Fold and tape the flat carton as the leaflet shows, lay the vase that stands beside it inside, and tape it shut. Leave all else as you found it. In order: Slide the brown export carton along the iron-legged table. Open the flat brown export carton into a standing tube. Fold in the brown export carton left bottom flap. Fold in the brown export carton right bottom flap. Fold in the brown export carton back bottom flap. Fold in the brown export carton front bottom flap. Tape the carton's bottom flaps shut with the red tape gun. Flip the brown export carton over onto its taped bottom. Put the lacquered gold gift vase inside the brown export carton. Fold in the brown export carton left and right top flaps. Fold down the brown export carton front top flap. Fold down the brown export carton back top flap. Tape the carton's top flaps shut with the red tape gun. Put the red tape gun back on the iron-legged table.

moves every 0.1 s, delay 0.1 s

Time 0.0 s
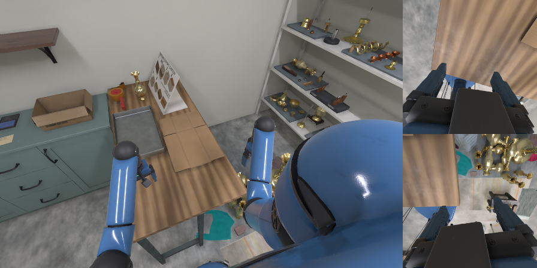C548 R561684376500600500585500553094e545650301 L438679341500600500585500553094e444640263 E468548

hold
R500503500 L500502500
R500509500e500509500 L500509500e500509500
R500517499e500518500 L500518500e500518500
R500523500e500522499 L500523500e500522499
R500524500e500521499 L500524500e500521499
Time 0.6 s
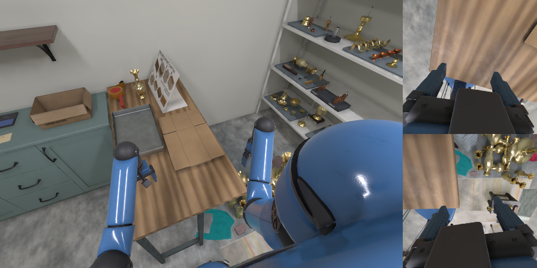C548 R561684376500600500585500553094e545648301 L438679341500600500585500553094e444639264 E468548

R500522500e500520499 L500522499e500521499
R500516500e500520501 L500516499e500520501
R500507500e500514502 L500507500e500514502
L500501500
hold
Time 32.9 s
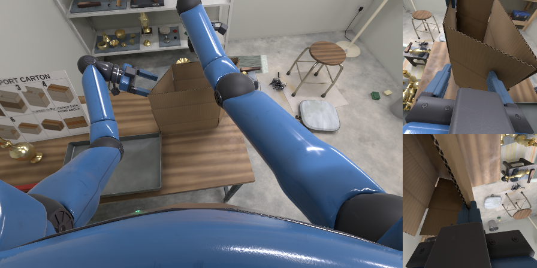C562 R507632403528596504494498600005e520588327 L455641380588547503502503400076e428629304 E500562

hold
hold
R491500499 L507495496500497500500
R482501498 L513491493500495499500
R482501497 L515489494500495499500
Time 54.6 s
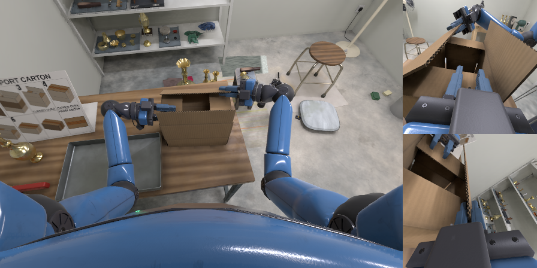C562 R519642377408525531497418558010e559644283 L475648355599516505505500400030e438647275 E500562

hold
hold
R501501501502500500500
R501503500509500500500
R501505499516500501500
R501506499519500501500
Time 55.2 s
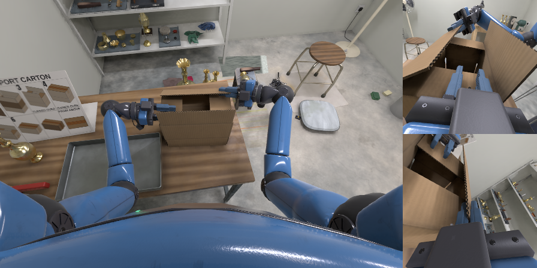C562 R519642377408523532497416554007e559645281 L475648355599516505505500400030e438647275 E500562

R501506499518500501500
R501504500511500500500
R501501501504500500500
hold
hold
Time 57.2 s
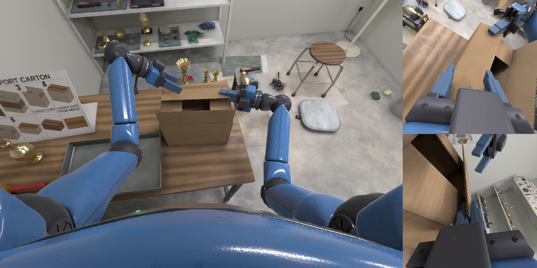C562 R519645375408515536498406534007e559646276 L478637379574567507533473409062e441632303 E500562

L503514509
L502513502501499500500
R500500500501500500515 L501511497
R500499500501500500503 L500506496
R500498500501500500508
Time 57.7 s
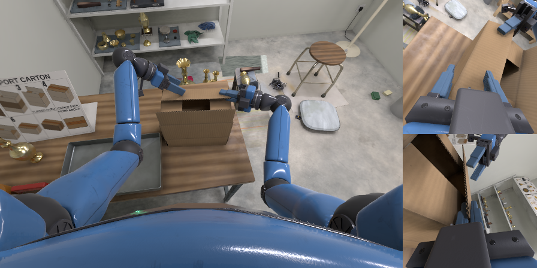C562 R519645376408515536498406534007e559646277 L480644382574567507533473409062e442632303 E500562

hold
R502501499
R516499495 L500503500
R531496489
R535494486500500499500 L501505499
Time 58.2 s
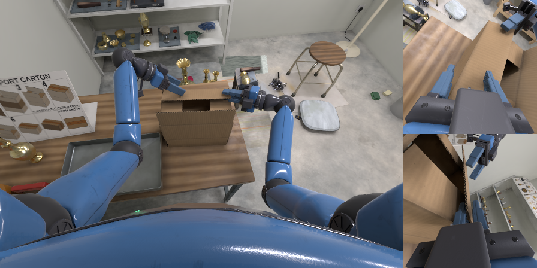C562 R524644374408514536498406533015e560646276 L480644382574567507533473410062e442632303 E500562

R533493487500501498485 L501508498
R525491492498502495500 L500510497
R515487496496503492500 L500510498
R502478500494505489500 L500510499
R491470501491507487500 L499510499
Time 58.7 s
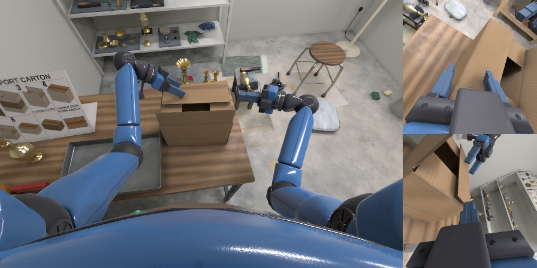C562 R537638369411524539491408537000e563647274 L479647382574567507533473410062e442633302 E500562

R482462498487510489500 L499508499
R475457493485513493500
R469456487483515498500
R465459483482516502500
R461466481481519504500
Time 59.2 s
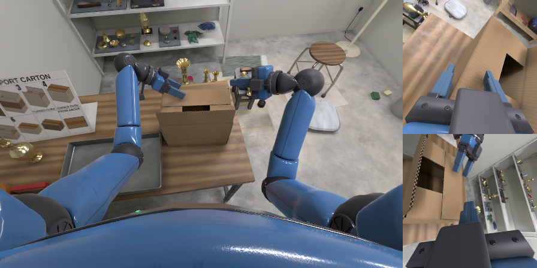C562 R525616365426548548491423563000e560645280 L479648381574567507533473410062e442634302 E500562

R458475479481522505500
R458484479482524507500
R458493478482526508500
R459503477482526510500
R460511476483526511500
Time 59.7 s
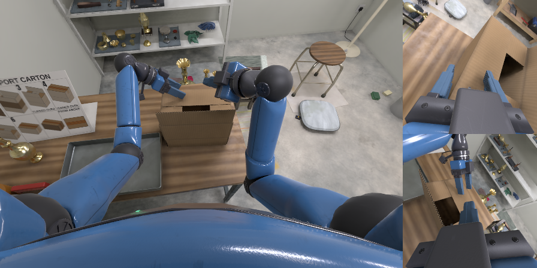C562 R502606353444558559532450580000e546643284 L479648381574567507533473410062e442634301 E500562

R461519474484524512500
R463522472485522513500
R467524471486518513500
R472524473488515512500
R478524479490512510500
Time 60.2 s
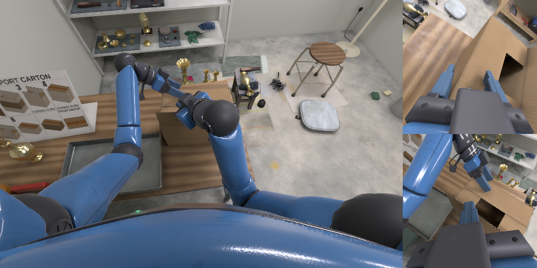C562 R482617338455564562571485568000e536647270 L480648381574567507533473410062e442634302 E500562

R483523485492508508500
R489524494495505505500
R493523501497503503500
R497515502
R499505501
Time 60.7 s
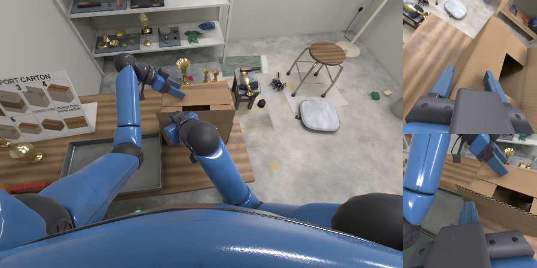C562 R474630333455566561580500559000e540649260 L479648381574567507533473410062e442634302 E500562

hold
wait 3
R500499501
hold
R500500501
hold
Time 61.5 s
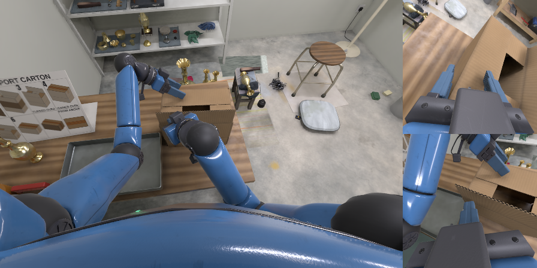C562 R474630333455566560580500560000e541649260 L479648381574567507533473410062e442634301 E500562

hold
R500501507 L500504498
R499502514 L500505496
R499501517 L500505496
R499500517500500501500
R499501518 L500506499
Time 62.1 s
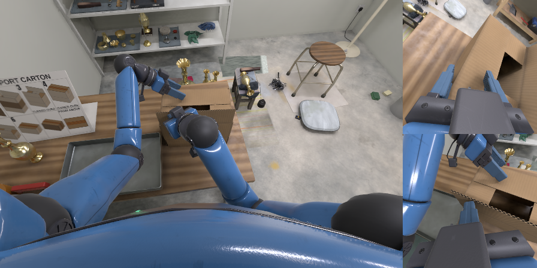C562 R474631339455566560580500560000e540649262 L479648380574567507533473410063e442634301 E500562

R499502519501500501500
R500504519503500502500
R500504519504500503500
R500503513
hold
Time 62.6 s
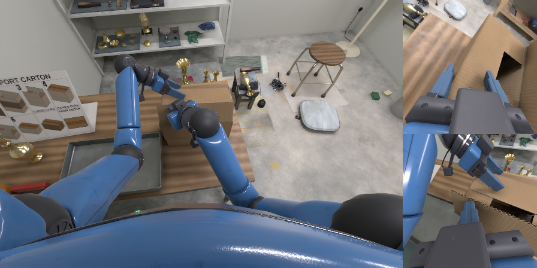C562 R474632347452562562580501561000e540648265 L480648380574567507533473409064e442634301 E500562

hold
hold
R501505512506502504500
R502510520511502508500
R506512520513502509500
R510513518512502508500
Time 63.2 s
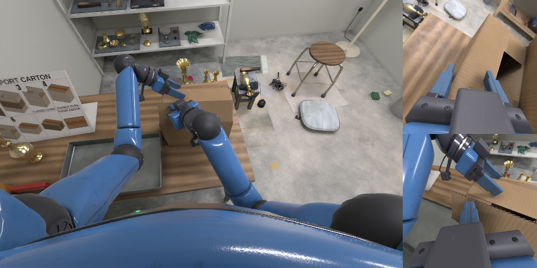C562 R474634351449554567580501560000e543650261 L480648380574567507533474409064e442634301 E500562

R514514515511501507500
R516515512511500507540
R517515510510501506540
R517513510508501505540
R516511510506501503540
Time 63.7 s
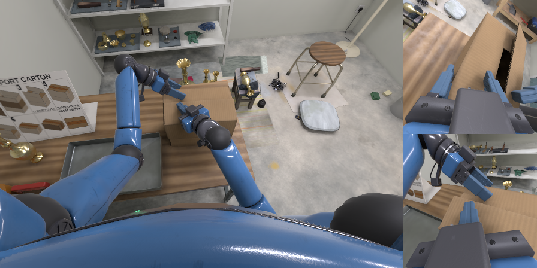C562 R480640357443530577580500559000e553651250 L480648380574566507533473409063e442634301 E500562

R515509511505501502540
R512506511504501501540
R510505511504501501540
R510504511504500501535
R510504510503500501528
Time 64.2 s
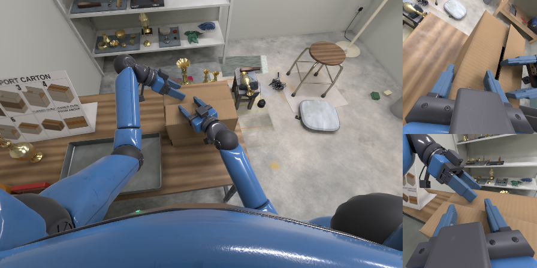C562 R487643363443519580581498559066e554651246 L479648380574567507533473410063e442634301 E500562

R506504506502500500500
R502504503
R500504501
R500504501499500498500
R500508500495500498500
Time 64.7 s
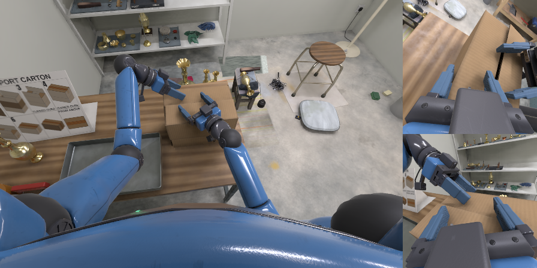C562 R489643365442514580581497559094e554651247 L479648380574567507533473410063e442634301 E500562

R500511500492500499500
R499509501
R499506501498500498500
hold
hold
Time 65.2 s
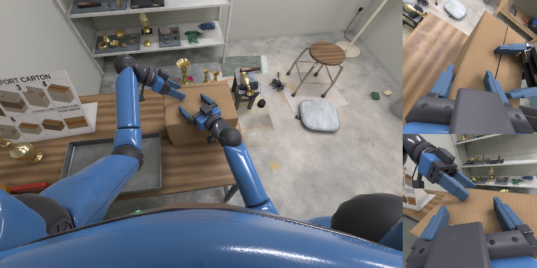C562 R489645365442520579581501559094e554651247 L479648380574567507533473410063e442634301 E500562

L490492501
L479479502
L473473504501500501500
L473478502502499502490
L472488500503498503500
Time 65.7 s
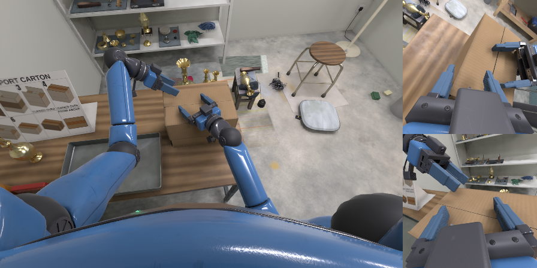C562 R489645365442520579581501559094e554651247 L472641380573567507533474410062e438632303 E500562

L471499499504498504500
L468509498505497506500
L465515496505496507500
L460519494506495509500
L455521492507495511500
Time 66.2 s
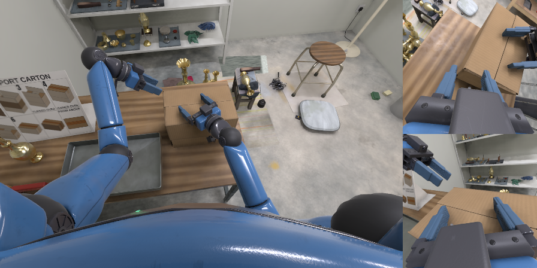C562 R489645365442520579581500559094e554651247 L455641379566573517540484410052e433634300 E500562

L451522488507495512500
L447522486506495514500
L444522483505495516500
L443521481504496517500
L443521478502496518500
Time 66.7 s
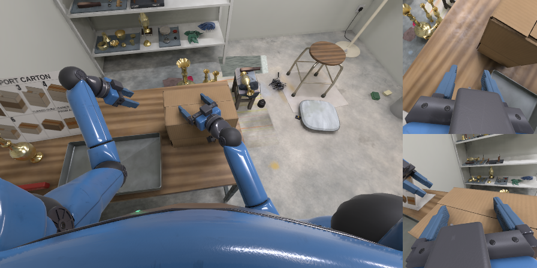C562 R490645365442520579581500559094e554651247 L427653372545583532550507413052e429640288 E500562

L442520475501496519500
L442518473499498520500
L444517471497499521500
L445516468495499521500
L445514466493499520500
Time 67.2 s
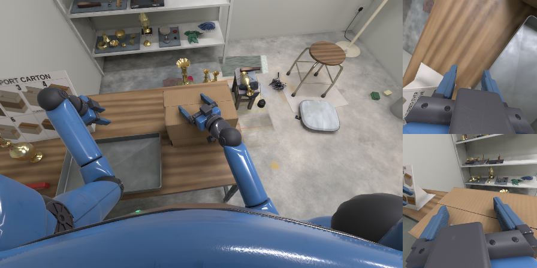C562 R490645365442520579581500559094e554651247 L395664358511593534548525416052e427644277 E500562

L446513463492500520500
L448512461490501519500
L449511459489502518500
L450510458489503518500
L451510457488504517500
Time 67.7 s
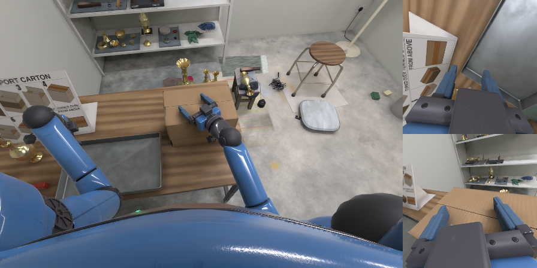C562 R489645365442520579581500559094e554651247 L366670337478595520537527411052e427646270 E500562

L451508457487504516500
L451507458487504514500
L451507459488504513500
L453506462489504513500
L455505465490505512500
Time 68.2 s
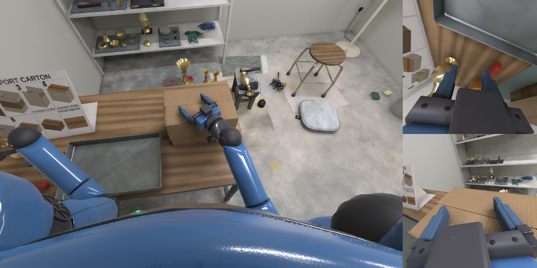C562 R489645365442520579581500559094e554651247 L339675313453588502523515404052e426647264 E500562

L459505469491505510500
L463504473492504508500
L467503476494503507500
L472503480495503506500
L484502489497502504500
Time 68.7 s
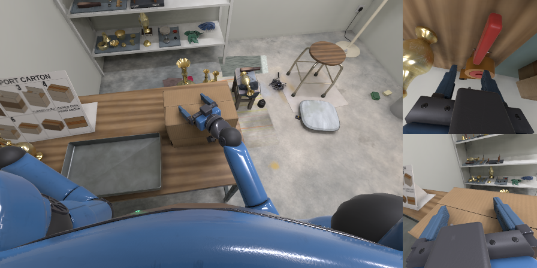C562 R490645365442520579581500559094e554651247 L317677296438578493514502401052e422647262 E500562

L495500497
hold
hold
hold
hold
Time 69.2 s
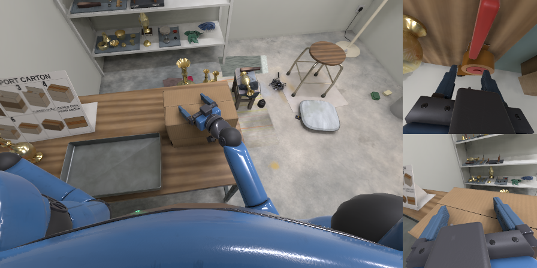C562 R489645365442520579581500559094e554651247 L313678292435576492512500401052e421647261 E500562

L498512500
L496523499500499500500
L496526498500499499500
L496523498
L497521499
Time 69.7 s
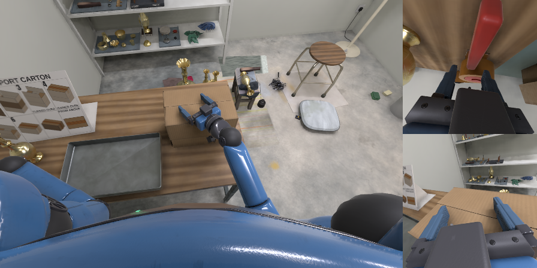C562 R490645365442520579581500559094e554651247 L311687292436577491513500401052e420646261 E500562

L499519500500499500500
L500516500
L500513500
L500508500
hold
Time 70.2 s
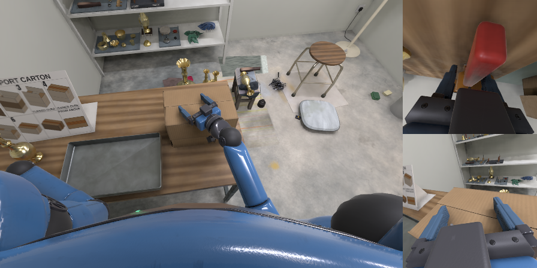C562 R489645365442520579581500559094e554651247 L311696291436577491514500401052e420646261 E500562

hold
L501500501500500500460
L501500501500500500460
L500500501500500500460
hold
L500500500500500500460
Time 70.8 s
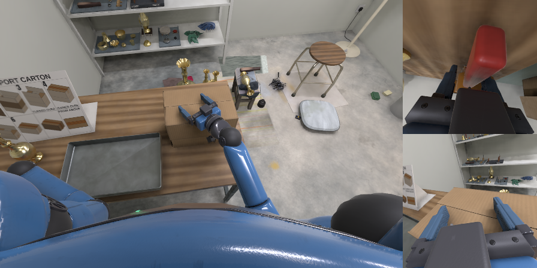C562 R489645365442520579581500559094e554651247 L311696291436577491514500401045e420646261 E500562

L500500500500500500469
hold
hold
L500498501
L500488501
L500476500
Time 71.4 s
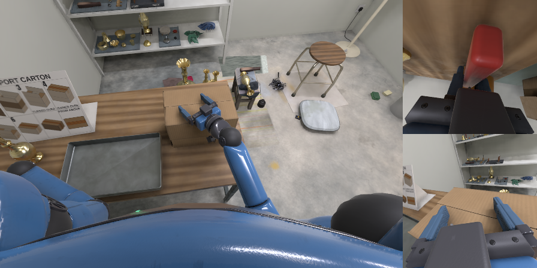C562 R490645365442520579581500559094e554651247 L311696291437577491514500401026e420646261 E500562

L499469500
L501469500
L501469501
L499472501
L499482501
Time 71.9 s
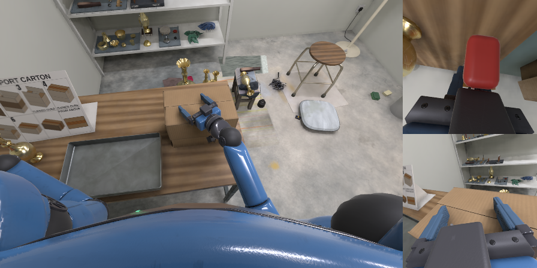C562 R490645365442520579581500559094e554651247 L311680291437577491514501401026e419646261 E500562

hold
hold
L500498500
L500498500499500502500
hold
L505493505499499502500
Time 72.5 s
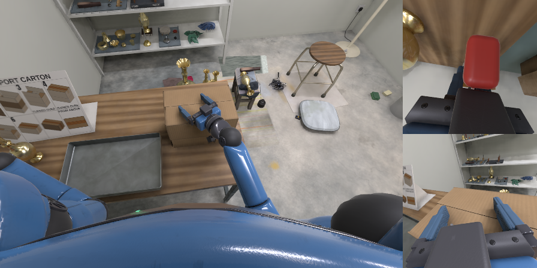C562 R490645365442520579581500559094e554651247 L311678291437577491514500401026e419646262 E500562

L512483513500497504500
L519475521502496505500
L523472523503495505500
L527471525503493506500
L532469527504491507500
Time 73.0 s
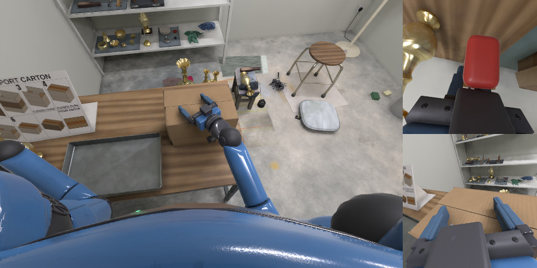C562 R490645365442520579581500559094e554651247 L318668299433574489520504402026e422646263 E500562

L537468529507490507500
L542468530509489508500
L546470531510489509500
L549471532511489510500
L550473532513489510500
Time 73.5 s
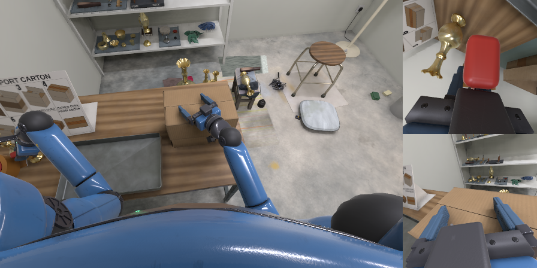C562 R490645365442520579581500559094e554651247 L340652314427566485538521410026e429647268 E500562

L550474533516489509500
L550476534518491508500
L550477535519493508500
L550477535519495507500
L550477536520496505500
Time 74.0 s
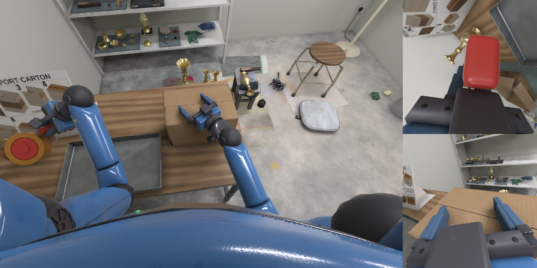C562 R490645365442520579581500559094e554651247 L367638332420558490548554431026e437647275 E500562

L550477537521498503500
L551477538521500501500
L551478538521501499500
L552478538521501497500
L553478537520502496500
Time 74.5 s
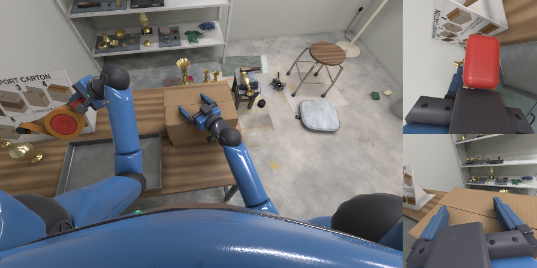C562 R490645365442520579581500559094e554651247 L395626352418557510549577460026e445643285 E500562

L554479536519504494500
L555479534518505492500
R500505499 L557479533518504491500
L559479531517504490500
L560480527515505489500
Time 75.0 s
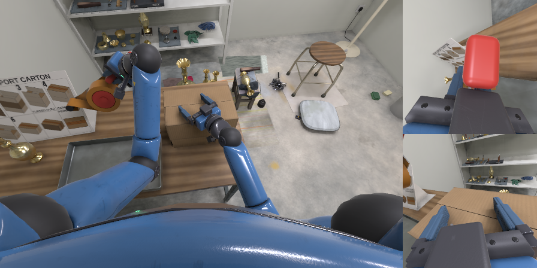C562 R490645365442520579581500559094e554651247 L425615371428559536559580487026e456637296 E500562

L561481524514505488500
L562482522513504487500
L564482518512504486500
L565484514510504485500
L566485511508504484500
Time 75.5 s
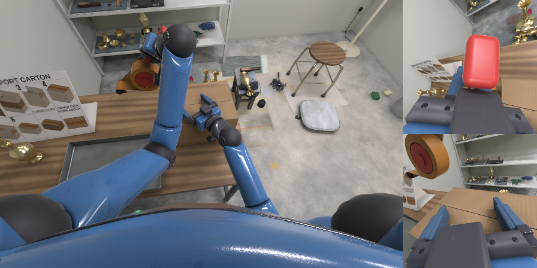C562 R490645365442520579581500559094e554651247 L458604383447563557577564501026e469629303 E500562

L565486507507503484500
L564487503506502484500
L563488499505502484500
L560489496503501485500
L557491494502501485500
